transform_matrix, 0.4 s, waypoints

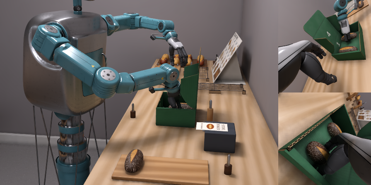R 530 32 27, 32 -13 -94, -20 96 -20, 58, tips 15 10 124, 21 83 125, 4 83 125. L 438 321 198, 15 -11 -98, -77 61 -18, 70, tips 15 -4 124, 21 -89 125, 4 -89 125. Base. Camera 958 -1477 593, -36 89 -28, 93 38 0
right matrix: -0.926 -0.203 0.318 0.530 -0.255 0.958 -0.131 0.032 -0.278 -0.203 -0.939 0.027; gripper: 0.058; thumb: 0.015 0.010 0.124; index: 0.021 0.083 0.125; middle: 0.004 0.083 0.125
left matrix: -0.619 -0.772 0.145 0.438 -0.785 0.609 -0.109 0.321 -0.005 -0.182 -0.983 0.198; gripper: 0.070; thumb: 0.015 -0.004 0.124; index: 0.021 -0.089 0.125; middle: 0.004 -0.089 0.125
base: 0.000 0.000 0.000

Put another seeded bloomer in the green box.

right matrix: -0.926 -0.203 0.317 0.525 -0.257 0.957 -0.137 0.031 -0.276 -0.208 -0.938 0.056; gripper: 0.062; index: 0.022 0.090 0.125; middle: 0.004 0.082 0.125
left matrix: -0.619 -0.772 0.145 0.439 -0.785 0.609 -0.109 0.321 -0.004 -0.181 -0.983 0.197; thumb: 0.016 -0.004 0.124
